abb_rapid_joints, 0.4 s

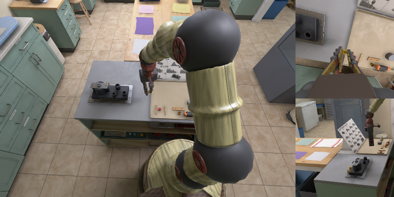R joints -1 2 35 102 -1 41 7, 510 3 130, -1 -1 -100, -11 -99 1, 16. Torso joints 266. Camera 41 169 862, 49 -17 -86, -32 -95 0
MoveAbsJ [-0.5,2.2,34.6,102.3,-0.7,41.2,7.4], vmax, fine, tool0;
g_MoveTo 15.5;
Set_torso [265.5];

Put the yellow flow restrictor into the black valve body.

MoveAbsJ [-10.8,10.7,32.6,93.0,0.3,43.7,16.9], vmax, fine, tool0;
g_MoveTo 11.6;
